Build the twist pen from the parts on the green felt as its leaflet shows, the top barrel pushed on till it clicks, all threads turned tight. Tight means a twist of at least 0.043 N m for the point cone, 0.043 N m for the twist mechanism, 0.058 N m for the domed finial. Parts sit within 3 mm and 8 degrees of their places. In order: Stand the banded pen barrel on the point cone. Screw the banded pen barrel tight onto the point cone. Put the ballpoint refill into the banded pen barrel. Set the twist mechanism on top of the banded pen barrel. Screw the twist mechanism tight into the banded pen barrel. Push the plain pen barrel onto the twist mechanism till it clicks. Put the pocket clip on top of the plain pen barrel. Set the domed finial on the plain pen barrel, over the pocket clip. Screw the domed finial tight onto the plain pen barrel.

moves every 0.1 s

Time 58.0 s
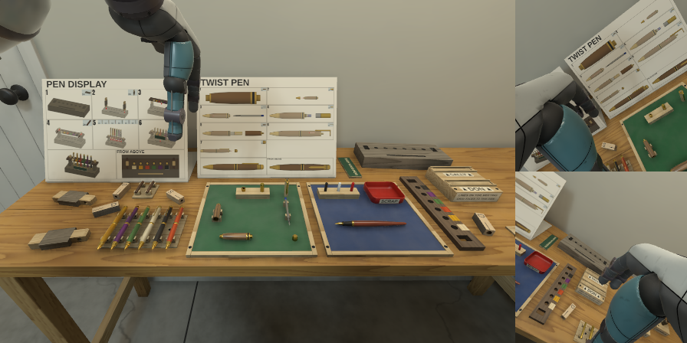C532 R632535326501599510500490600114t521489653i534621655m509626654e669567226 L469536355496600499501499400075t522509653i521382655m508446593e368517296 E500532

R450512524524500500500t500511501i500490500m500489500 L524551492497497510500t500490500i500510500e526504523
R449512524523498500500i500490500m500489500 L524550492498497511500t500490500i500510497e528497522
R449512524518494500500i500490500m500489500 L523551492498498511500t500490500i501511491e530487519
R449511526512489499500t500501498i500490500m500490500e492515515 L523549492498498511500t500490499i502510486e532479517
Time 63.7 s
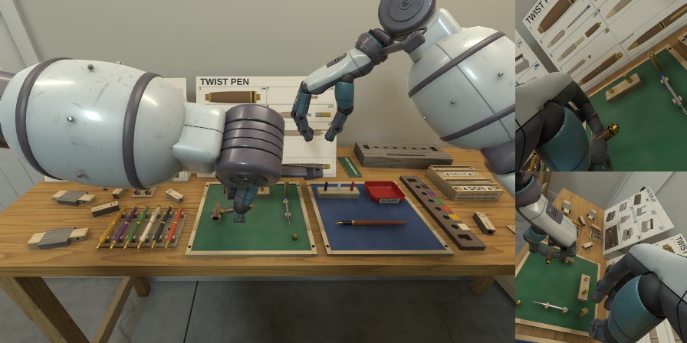C532 R534554379500600500403500525024t521536653i534580655m509580654e615569309 L487588354483598505521509403001t524459633i527429635m508445579e389519312 E500532

L499494521522487478500
L500496521522487478500
L500498522521488476500e483526493
L500498523518491473500e480529489
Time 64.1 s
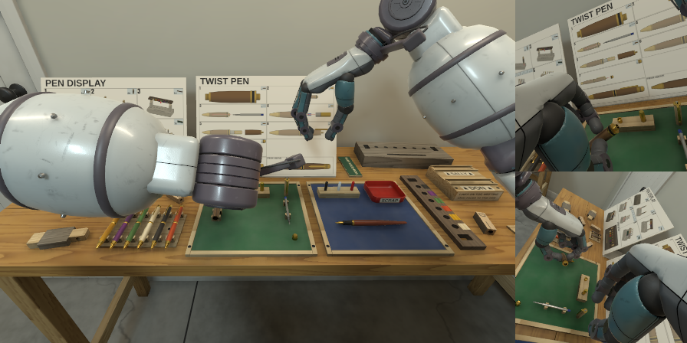C532 R534554379500600500403500525024t521536653i534580655m509580654e615568309 L489586364510594534542527413002t524459633i527429635m508444579e381527309 E500532

L499498524514494471500e473531484
L498498524510497469500e469534479
L498499525507500467500e467534475
L498498525505502466500e467535472
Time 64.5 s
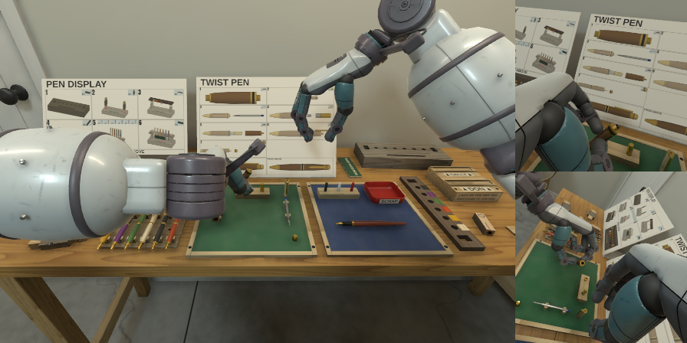C532 R534555379500600500403500525024t521536653i534580655m509580654e615569309 L490584376548573548558515420002t524459633i527429635m508444579e371540302 E500532

L498500525504504466500e471536472
L499501525505504466500e475537474
L500505523504503469500e484541479
L500511518503502475500e492547483
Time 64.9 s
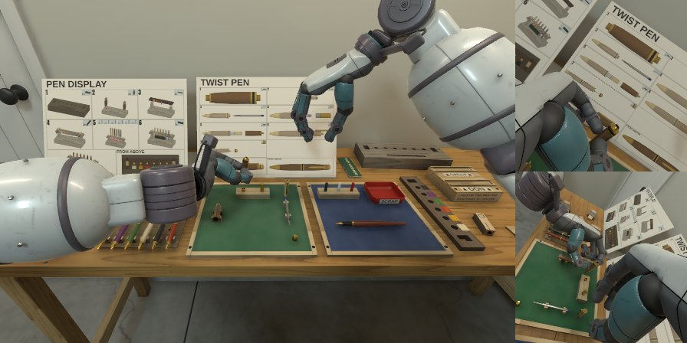C532 R534555379500600500403500525024t521536653i534580655m509580654e616569309 L491583384573547549557497418002t524459633i527429635m508444579e362554292 E500532

L500515512503501483500e496544486
L500517505e499534490
L500512501e500521494
L500506499500500499500
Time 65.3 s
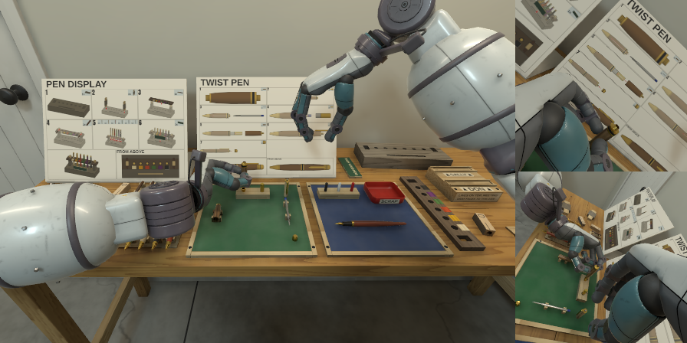C532 R534555379500600500403500525024t521536653i534580655m509580654e615569309 L491588387580535549555491417002t524459633i527429635m508444579e361568288 E500532

hold
hold
L501501500
hold
hold
